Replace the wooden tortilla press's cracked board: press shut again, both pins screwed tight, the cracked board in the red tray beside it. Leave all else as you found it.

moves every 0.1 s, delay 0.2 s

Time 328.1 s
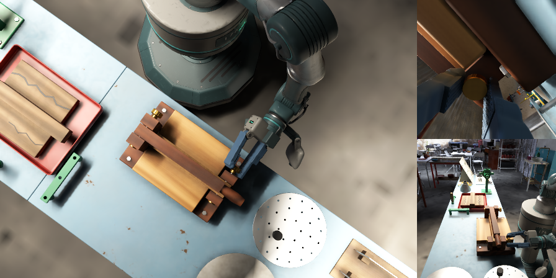C585 R516807253442500418574542447029e541714324

R500508501532499546500
R496507504535500549500
R493505506535501549500
R492503506534501549500
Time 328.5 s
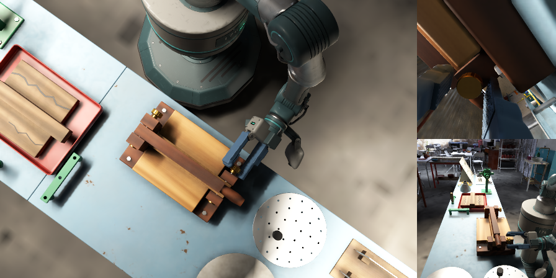C585 R517809253443500418556573461044e542716322

R491499507534501548500
R492496506532501545475
R496495504520500528500
R499497502507500510500
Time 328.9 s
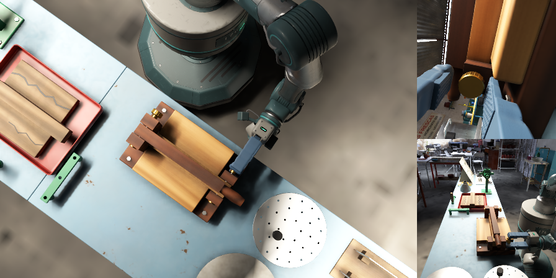C585 R514810255443500418497600501044e541716321

hold
R500499501
hold
R500499501497500497500
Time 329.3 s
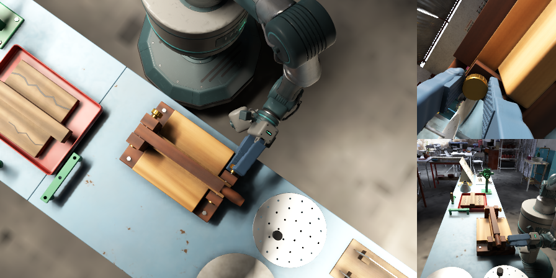C585 R513809256443500418472594519029e541715322

R503499499485500480500
R505498497472500462500
R506497497466499453500
R506495497465499452500
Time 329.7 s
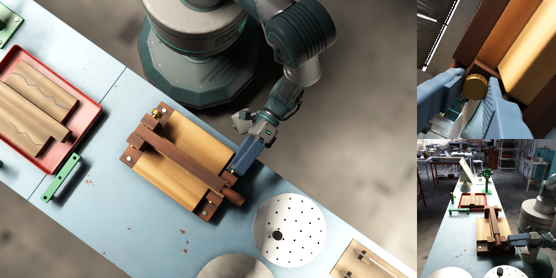C585 R513809255443500418493600505029e541715322

R505494497465499452500
R504493498465499452500
R503492499465499452500
R502492499470499459515
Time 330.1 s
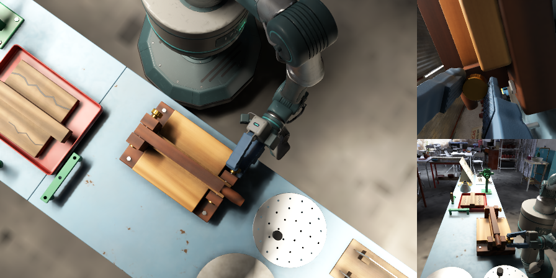C585 R516808254442500418559569458029e541714323

R503499499494499492500
R503505499519499529500
R500508501532500547500
R496508504535500549500
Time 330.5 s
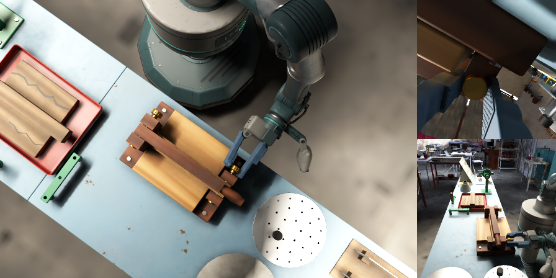C585 R517807253443500418577536446044e542715323

R493505506535500549500
R491503506534501549500
R491499506534501549500
R493496506532501545475
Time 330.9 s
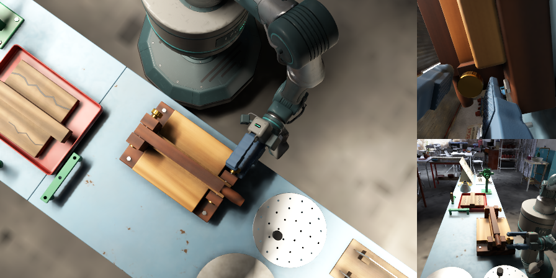C585 R516810254443499418533591477044e542716322

R496495504520501528500
hold
R500499501
hold
